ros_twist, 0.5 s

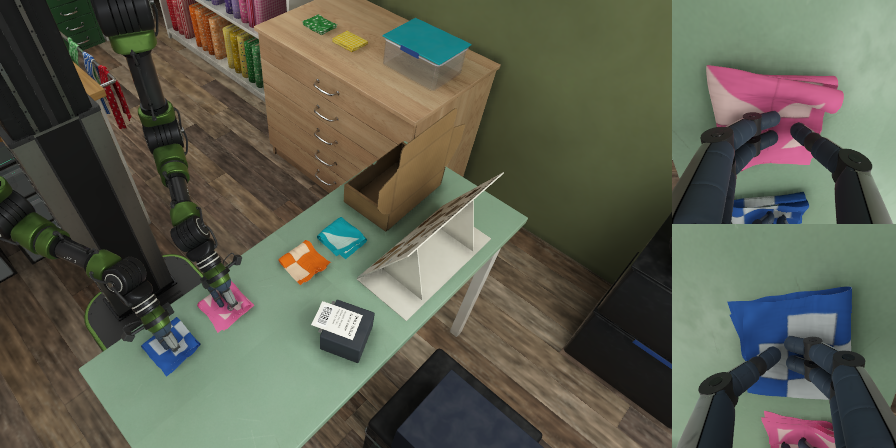R 501 -86 17, 18 2 -98, -98 0 -18, 4, tips 0 -12 144, 12 9 145, -12 9 145. L 499 92 20, 17 -1 -98, 98 1 17, 11, tips 0 15 145, 12 -12 146, -12 -13 146. Base. Camera 1193 -192 1204, -45 46 -77, 69 72 2

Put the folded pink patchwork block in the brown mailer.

right_twist: {linear: {x: -0.089, y: 0.003, z: 0.000}, angular: {x: 0.00, y: -0.01, z: -0.07}}
right_gripper: {position: 0.019}
right_thumb: {thumb_x: 0.000, thumb_y: 0.000, thumb_z: 0.000}
right_index: {index_x: 0.000, index_y: 0.010, index_z: 0.002}
right_middle: {middle_x: 0.000, middle_y: 0.009, middle_z: 0.002}
left_twist: {linear: {x: -0.088, y: -0.004, z: -0.003}, angular: {x: 0.00, y: 0.00, z: 0.00}}
left_gripper: {position: 0.013}
left_thumb: {thumb_x: 0.000, thumb_y: 0.000, thumb_z: 0.000}
left_index: {index_x: 0.000, index_y: -0.003, index_z: 0.000}
left_middle: {middle_x: 0.000, middle_y: 0.000, middle_z: 0.000}
cmd_vel: {linear: {x: 0.000, y: 0.000}, angular: {z: 0.000}}
